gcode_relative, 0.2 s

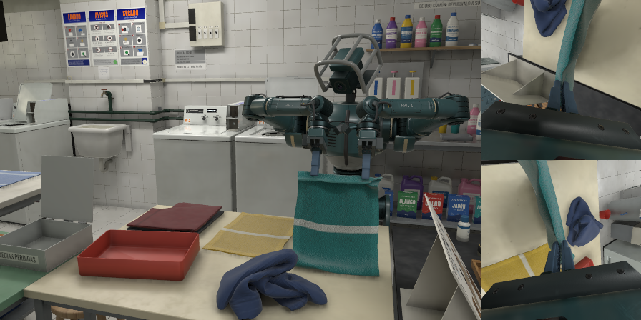R 582 -57 1086, 46 0 -89, 89 -1 46, 4. L 578 88 1085, 47 1 -88, -88 -1 -47, 4. Base. Camera 1801 116 1397, -93 -31 -22, -31 95 -2

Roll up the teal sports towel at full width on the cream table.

T1 G91 G1 X-21.6 Y0.1 Z-20.7 A-0.1 B2.7 C0.1 S1.7
T2 G91 G1 X-20.5 Y-1.0 Z-20.6 A0.0 B2.7 C0.0 S2.9
